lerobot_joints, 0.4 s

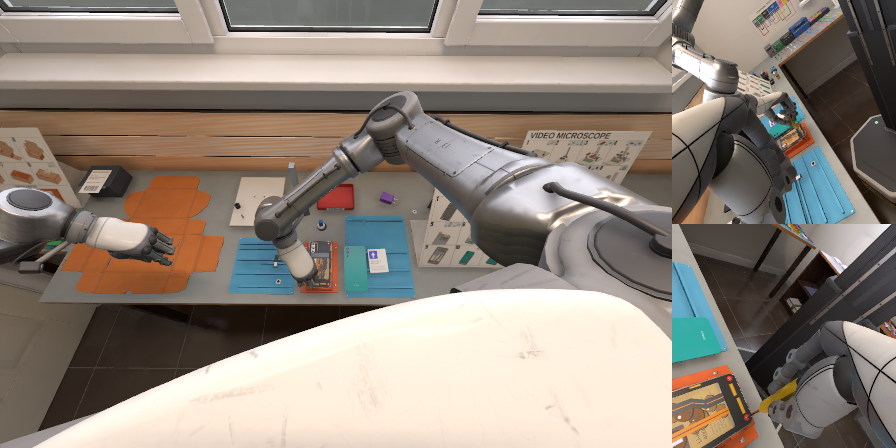R joints 70 19 -102 98 107 -71 -113, 365 -10 113, -6 4 -100, -96 -28 5, 4, tips 17 38 133, 26 59 135, 8 58 135, -11 38 70. L joints 53 79 -88 96 -38 57 67, 452 301 272, -6 -16 -98, 31 94 -17, 0, tips 23 -48 87, 19 -52 135, 6 -47 80, -11 -44 71. Torso joints 909. Base. Head -18 60. Camera 120 -18 828, 47 -16 -87, -31 -95 0
{"right_j1.pos": 70.0, "right_j2.pos": 18.7, "right_j3.pos": -102.2, "right_j4.pos": 97.6, "right_j5.pos": 107.3, "right_j6.pos": -70.7, "right_j7.pos": -113.3, "right_grip.pos": 4, "right_thumb_x.pos": 16.6, "right_thumb_y.pos": 38.2, "right_thumb_z.pos": 133.5, "right_index_x.pos": 26.0, "right_index_y.pos": 59.0, "right_index_z.pos": 135.2, "right_middle_x.pos": 7.5, "right_middle_y.pos": 57.7, "right_middle_z.pos": 134.8, "right_ring_x.pos": -10.8, "right_ring_y.pos": 37.9, "right_ring_z.pos": 70.3, "left_j1.pos": 53.1, "left_j2.pos": 78.6, "left_j3.pos": -87.8, "left_j4.pos": 96.0, "left_j5.pos": -37.7, "left_j6.pos": 57.0, "left_j7.pos": 67.1, "left_grip.pos": 0, "left_thumb_x.pos": 22.5, "left_thumb_y.pos": -47.8, "left_thumb_z.pos": 86.5, "left_index_x.pos": 18.8, "left_index_y.pos": -52.2, "left_index_z.pos": 134.7, "left_middle_x.pos": 6.2, "left_middle_y.pos": -46.7, "left_middle_z.pos": 79.9, "left_ring_x.pos": -10.7, "left_ring_y.pos": -43.5, "left_ring_z.pos": 71.1, "t1.pos": 909.4, "forward.pos": 0.0, "left.pos": 0.0, "turn_left.pos": 0.0, "pan.pos": -18.1, "tilt.pos": 59.9}

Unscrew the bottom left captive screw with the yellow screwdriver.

{"right_j1.pos": 74.8, "right_j2.pos": 7.7, "right_j3.pos": -110.3, "right_j4.pos": 99.6, "right_j5.pos": 94.8, "right_j6.pos": -85.2, "right_j7.pos": -137.6, "right_grip.pos": 0, "right_thumb_x.pos": 19.6, "right_thumb_y.pos": 55.1, "right_thumb_z.pos": 127.6, "right_index_x.pos": 23.6, "right_index_y.pos": 49.7, "right_index_z.pos": 131.6, "right_middle_x.pos": 6.3, "right_middle_y.pos": 47.9, "right_middle_z.pos": 129.9, "right_ring_x.pos": -10.8, "right_ring_y.pos": 37.9, "right_ring_z.pos": 70.3, "left_j1.pos": 53.1, "left_j2.pos": 78.6, "left_j3.pos": -87.8, "left_j4.pos": 96.0, "left_j5.pos": -37.7, "left_j6.pos": 57.0, "left_j7.pos": 67.1, "left_grip.pos": 0, "left_thumb_x.pos": 23.0, "left_thumb_y.pos": -47.8, "left_thumb_z.pos": 86.6, "left_index_x.pos": 18.2, "left_index_y.pos": -52.3, "left_index_z.pos": 134.8, "left_middle_x.pos": 6.2, "left_middle_y.pos": -46.7, "left_middle_z.pos": 79.8, "left_ring_x.pos": -10.6, "left_ring_y.pos": -43.5, "left_ring_z.pos": 71.0, "t1.pos": 909.3, "forward.pos": 0.0, "left.pos": 0.0, "turn_left.pos": 0.0, "pan.pos": -17.9, "tilt.pos": 59.9}
